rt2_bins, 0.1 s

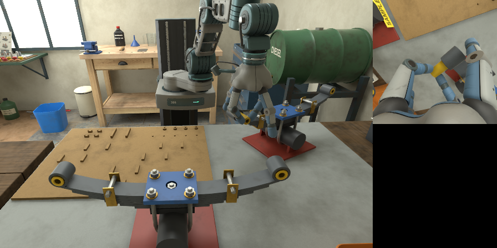R 623 217 190, 0 0 -100, -46 89 0, 15, tips 0 -18 154, 98 0 156, 0 16 154, -97 0 156. Base. Camera 1217 36 487, -89 1 -46, 2 100 -2

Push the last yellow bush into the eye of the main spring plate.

0 128 128 128 128 128 128 255 128 116 134 128 128 128 128 146 139 128 128 128 128 128 128
